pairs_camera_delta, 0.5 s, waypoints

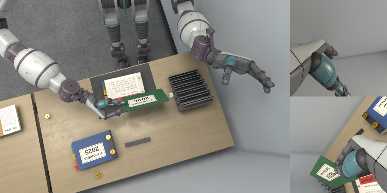R -105 40 992, 97 -21 8, 17 90 40, 0, tips 21 50 153, 28 66 154, 5 67 153. L 335 -45 688, -6 71 -71, -100 -10 -1, 119, tips 21 14 152, 30 -130 154, 6 -130 154. Base. Camera 1189, 1 -19 -98

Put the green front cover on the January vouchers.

R: position x=-82 y=-41 z=+66 rotation rx=+31.8 ry=-9.5 rz=+5.2 thumb thumb_x=+4 thumb_y=+24 thumb_z=-10 index index_x=+1 index_y=-16 index_z=-7 middle middle_x=+1 middle_y=-6 middle_z=-3 | L: position x=+0 y=+0 z=+0 thumb thumb_x=+0 thumb_y=+0 thumb_z=+0 | base forward=+0 left=+0 turn_left=+0.0
